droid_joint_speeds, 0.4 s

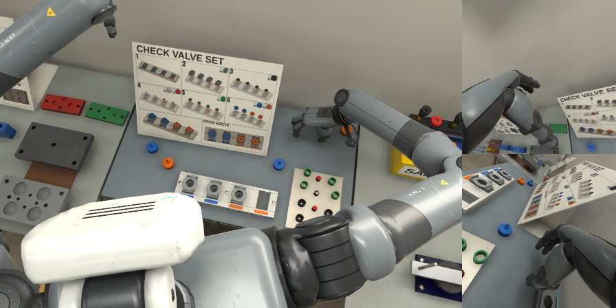R joints 19 84 -48 93 122 -39 -68, 472 -411 64, -1 1 -100, 56 83 0, 55, tips 17 11 124, 27 83 125, 6 83 125, -13 40 67. L joints 84 46 -50 101 62 -97 65, 624 47 506, 0 0 -100, -100 0 0, 96, tips 17 13 122, 29 -106 123, 6 -107 125, -18 -107 121. Torso joints 798. Camera 24 -73 1032, 41 -9 -91, -21 -98 0

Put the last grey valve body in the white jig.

[0.22, -0.38, 0.08, -0.94, 0.11, -0.44, -0.40, 0.42, 0.000, 0.000, 0.000, 0.000, 0.000, 0.000, 0.000, 0.000, 0.000, 0.000, 0.000, 0.000, 0.00, 0.00, 0.00, 0.01, 0.00, 0.00, 0.00, 0.00, 0.000, 0.000, 0.000, 0.000, 0.000, 0.000, 0.000, 0.000, 0.000, 0.000, 0.000, 0.000, 0.001]
